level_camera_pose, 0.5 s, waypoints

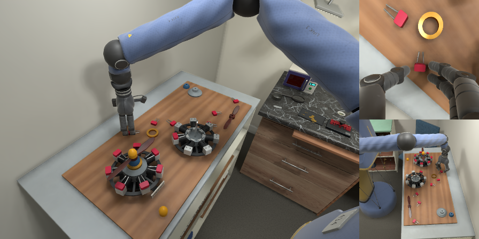R -199 624 643, 0 100 0, 15 0 -99, 40, tips 0 -32 177, 15 30 178, -15 30 178. Base. Camera 672, 3 66 75, 100 -4 0
R450656411500600500515500401040t500500500i500500500m500500500 B500500500

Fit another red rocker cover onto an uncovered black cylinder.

R450660411500600500516500401022t500509500i500491500m500491500
